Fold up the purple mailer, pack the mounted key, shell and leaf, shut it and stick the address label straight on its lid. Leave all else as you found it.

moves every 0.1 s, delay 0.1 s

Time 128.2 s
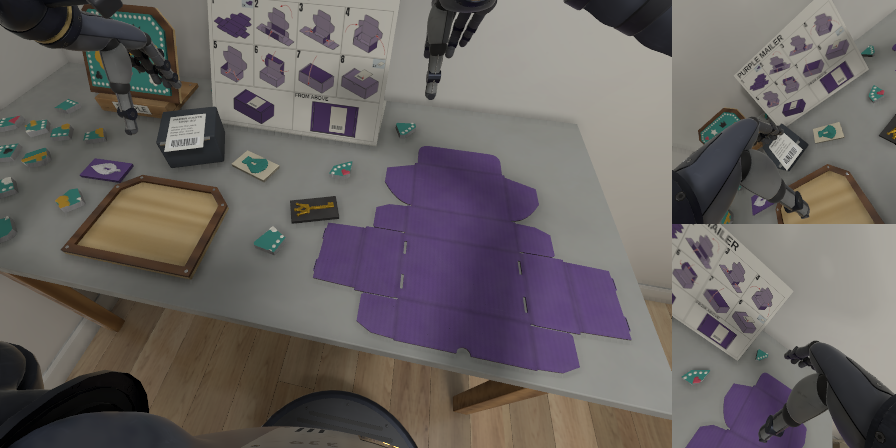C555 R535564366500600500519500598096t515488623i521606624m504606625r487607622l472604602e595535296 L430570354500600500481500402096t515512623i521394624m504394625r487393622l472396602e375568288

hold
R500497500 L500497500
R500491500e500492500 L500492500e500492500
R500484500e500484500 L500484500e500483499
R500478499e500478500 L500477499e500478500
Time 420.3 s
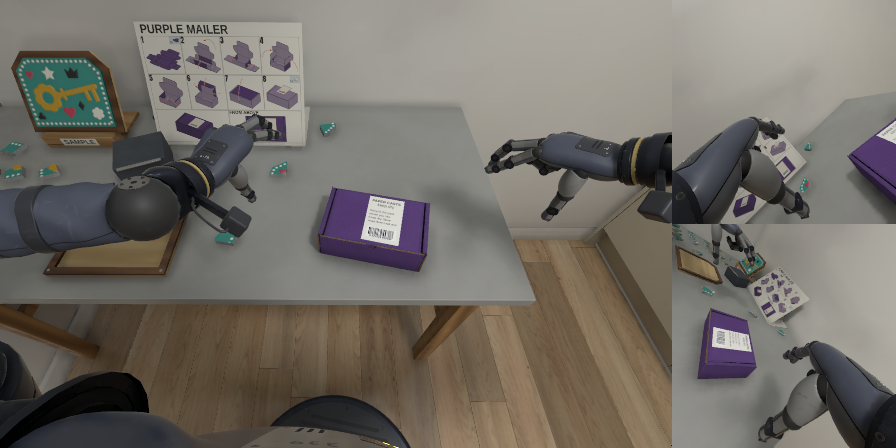C555 R575599337482596519434474571096t515488623i523604625m506607625r490541566l479539560e635568241 L466597349522582553468558425096t515512623i524394624m506394625r490460566l479461559e370562282

hold
hold
hold
hold
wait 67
done
